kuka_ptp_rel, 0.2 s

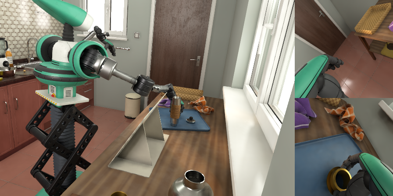R joints 60 46 -67 65 -137 50 -132, 640 -361 39, 1 1 -100, 95 -32 0, 55, tips 15 12 125, 24 79 126, 6 84 126, -10 40 63, -21 39 57. L joints 64 47 -25 100 52 -101 25, 546 296 367, 0 0 -100, -100 0 0, 96, tips 15 12 123, 21 -106 124, 4 -106 125, -13 -107 122, -28 -104 102. Torso joints 303. Base. Camera -602 -1156 597, 72 62 -30, 67 -74 7

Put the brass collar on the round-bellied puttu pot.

R: PTP_REL {A1 1.02, A2 1.71, A3 0.43, A4 3.14, A5 0.32, A6 2.58, A7 0.74}
R: GRIP(37.6)
R: SET_thumb({thumb_x 0.1, thumb_y 1.4, thumb_z 0.0})
R: SET_index({index_x -0.3, index_y -1.2, index_z -0.8})
R: SET_middle({middle_x 0.0, middle_y -1.8, middle_z -0.9})
R: SET_ring({ring_x 0.0, ring_y -0.1, ring_z -1.3})
R: SET_little({little_x 0.6, little_y 1.0, little_z -2.3})
L: PTP_REL {A1 -0.11, A2 0.13, A3 0.13, A4 0.21, A5 0.10, A6 -0.04, A7 0.06}
